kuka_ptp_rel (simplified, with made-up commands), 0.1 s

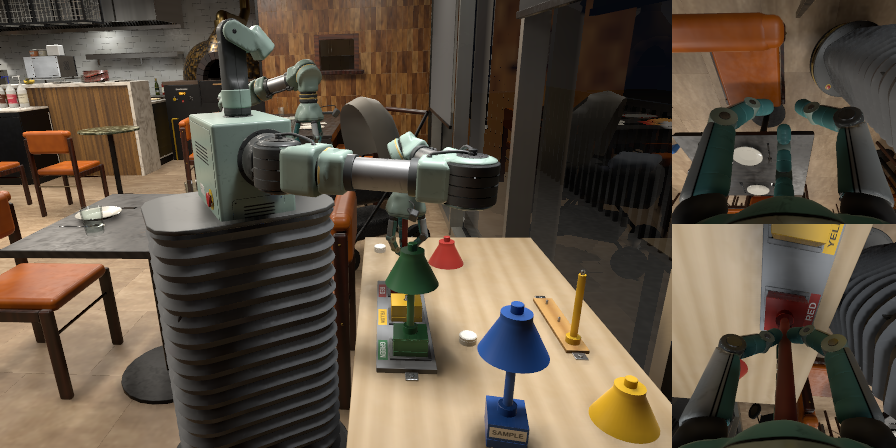R joints 87 50 -88 136 -128 111 102, 353 -200 124, 0 0 -100, -62 79 0, 7, tips 0 -11 145, 11 6 145, -10 5 145. L joints 128 73 -103 120 -117 132 -91, 354 379 289, 0 0 -100, -2 -100 0, 29, tips 0 23 146, 20 -11 146, -19 -11 146. Torso joints 325. Base. Camera -249 -1108 559, 40 86 -32, 90 -43 -3

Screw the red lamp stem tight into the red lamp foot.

R: PTP_REL {A1 -0.87, A2 -0.05, A3 1.10, A4 0.04, A5 -0.65, A6 1.04, A7 5.88}
R: GRIP(22.7)
L: GRIP(29.0)
